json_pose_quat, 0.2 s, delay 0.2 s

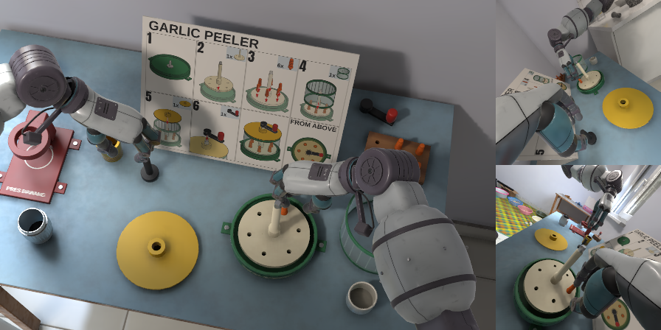R 571 -275 80, 2 10 -99, 22 97 10, 25, tips 22 36 154, 30 80 155, 6 81 154. L 593 66 153, 0 -1 -100, -7 100 -1, 32, tips 22 -32 153, 30 -84 154, 6 -85 154. Camera 33 -260 1387, 42 7 -91, 16 -99 0
{"right": {"position": [0.571, -0.275, 0.080], "rotation": [0.003, 0.109, 0.993, 0.052], "gripper": 0.025, "thumb": [0.022, 0.036, 0.154], "index": [0.030, 0.080, 0.155], "middle": [0.006, 0.081, 0.154]}, "left": {"position": [0.593, 0.066, 0.153], "rotation": [0.001, -0.037, 0.999, -0.004], "gripper": 0.032, "thumb": [0.022, -0.032, 0.153], "index": [0.030, -0.084, 0.154], "middle": [0.006, -0.085, 0.154]}}

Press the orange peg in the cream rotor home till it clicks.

{"right": {"position": [0.570, -0.274, 0.085], "rotation": [0.005, 0.108, 0.993, 0.048], "thumb": [0.021, 0.036, 0.154], "index": [0.030, 0.081, 0.154]}, "left": {"position": [0.594, 0.066, 0.154], "thumb": [0.021, -0.031, 0.153]}}
